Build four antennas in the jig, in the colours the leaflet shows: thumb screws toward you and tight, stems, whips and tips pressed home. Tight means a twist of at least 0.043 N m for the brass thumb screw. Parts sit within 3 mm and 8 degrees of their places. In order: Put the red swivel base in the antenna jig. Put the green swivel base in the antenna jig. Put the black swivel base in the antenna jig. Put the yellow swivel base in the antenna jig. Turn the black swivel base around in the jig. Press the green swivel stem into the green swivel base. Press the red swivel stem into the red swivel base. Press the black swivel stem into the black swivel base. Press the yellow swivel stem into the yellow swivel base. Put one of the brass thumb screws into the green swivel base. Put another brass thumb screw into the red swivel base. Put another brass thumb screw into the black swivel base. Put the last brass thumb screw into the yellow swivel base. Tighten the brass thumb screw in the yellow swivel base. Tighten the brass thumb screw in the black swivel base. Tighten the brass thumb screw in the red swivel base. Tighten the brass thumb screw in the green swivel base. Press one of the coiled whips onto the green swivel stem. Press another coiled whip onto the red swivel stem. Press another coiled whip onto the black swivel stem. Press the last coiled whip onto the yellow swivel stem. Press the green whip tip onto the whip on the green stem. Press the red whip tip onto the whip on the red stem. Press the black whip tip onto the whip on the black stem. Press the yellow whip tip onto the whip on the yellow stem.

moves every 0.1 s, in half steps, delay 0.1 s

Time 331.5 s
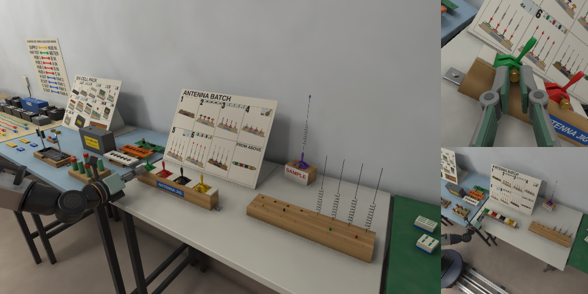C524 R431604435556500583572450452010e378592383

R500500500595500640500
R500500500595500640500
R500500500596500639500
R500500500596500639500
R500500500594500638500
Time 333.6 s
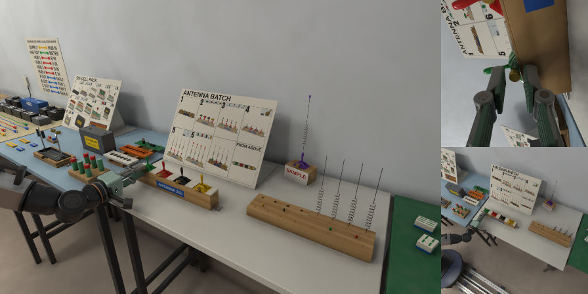C524 R431604435556500583482598512019e378592383

R500500500422500386500
R500500500412500369500
R500500500408500363500
R500500500406500362500
R500500500405500360500
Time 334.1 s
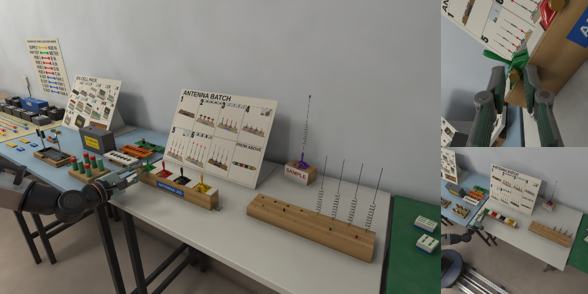C524 R431604435556500583546583468019e378592383

R500500500405500360500
R500500500405500360500
R500500500405500360500
R500500500404500361500
R500500500404500361500
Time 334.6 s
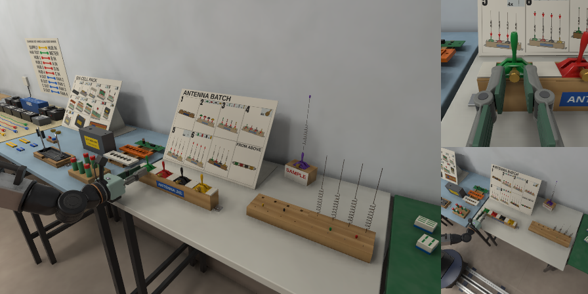C524 R431604435556500583580474445019e378592383

R500500500406500362500
R500500500407500360500
R500500500405498360500
R500500500409500365488
R500500500432500400500
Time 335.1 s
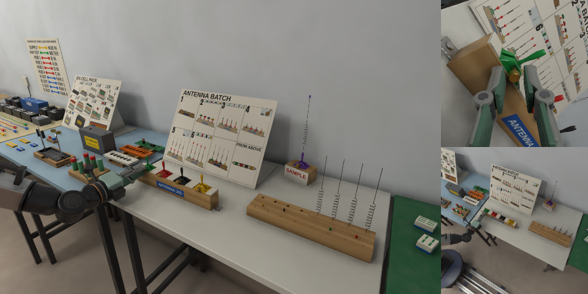C524 R431604435556500583516402489019e378592383

hold
hold
R500500500498500499500
R500500500526500538496
R500500500554500581500
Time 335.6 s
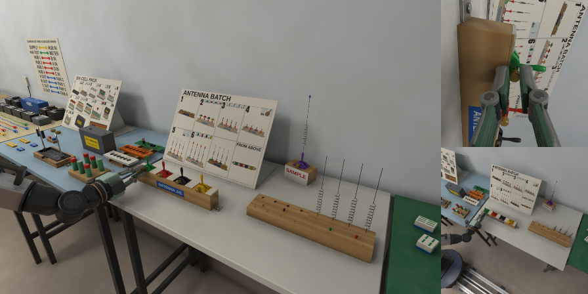C524 R431604435556500583482402512011e378592383

R500502500578500614500
R500502500588500631500
R500502500592500637500
R500500500593500640500
R500500500595500640500
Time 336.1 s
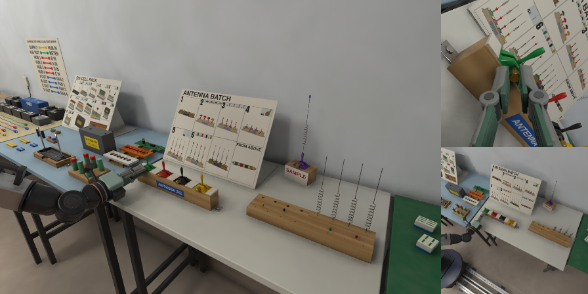C524 R431604435556500583554424463010e378592383

R500500500595500640500
R500500500596500639500
R500500500596500639500
R500500500595500640500
R500500500595500640500
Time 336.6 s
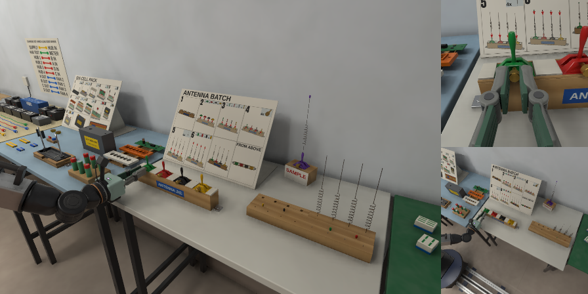C524 R431604435556500583580525446010e378592383

R500500500595500640500
R500500500593500640500
R500500500595500640500
R500500500590500632510
R500500500566500599508
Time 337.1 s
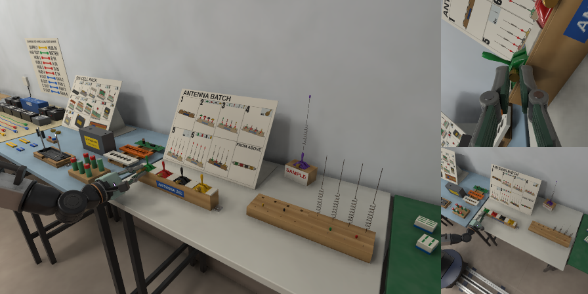C524 R431604435556500583525595483010e378592383

R500500500539500558500
hold
R500500500501500503500
R500500500474500462500
R500500500446500419500
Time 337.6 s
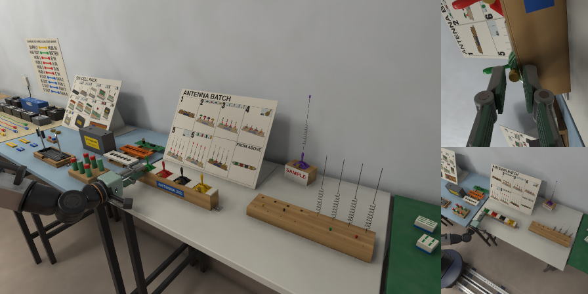C524 R431604435556500583483598511019e378592383

R500500500422500386500
R500500500412500369500
R500500500408500363500
R500500500407500360500
R500500500405500360500
